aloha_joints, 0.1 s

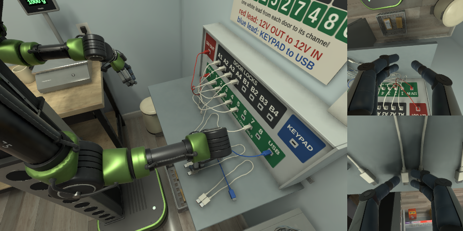R joints 2 -4 91 38 -98 90, 391 -170 29, -17 -4 -98, 6 -100 3, 20, tips 0 -19 145, 12 19 146, -12 18 146. L joints -10 -50 139 -42 -71 -76, 252 259 165, 37 -8 -93, 21 98 0, 24, tips 0 21 146, 12 -20 146, -12 -20 146. Torso joints 822. Base. Camera 267 -428 657, 16 62 -76, 95 -31 -5
[-0.182, -0.881, 2.432, -0.735, -1.246, -1.324, 0.19, 0.000, 0.021, 0.146, 0.012, -0.020, 0.146, -0.012, -0.020, 0.146, 0.028, -0.067, 1.583, 0.656, -1.713, 1.577, 0.16, 0.000, -0.019, 0.145, 0.012, 0.019, 0.146, -0.012, 0.018, 0.146, 0.822, 0.000, 0.000, 0.000]

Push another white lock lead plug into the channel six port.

[-0.182, -0.881, 2.432, -0.735, -1.246, -1.324, 0.19, 0.000, 0.021, 0.146, 0.012, -0.020, 0.146, -0.012, -0.020, 0.146, 0.029, -0.063, 1.543, 0.653, -1.684, 1.553, 0.16, 0.000, -0.019, 0.146, 0.012, 0.018, 0.147, -0.012, 0.019, 0.146, 0.822, 0.000, 0.000, 0.000]
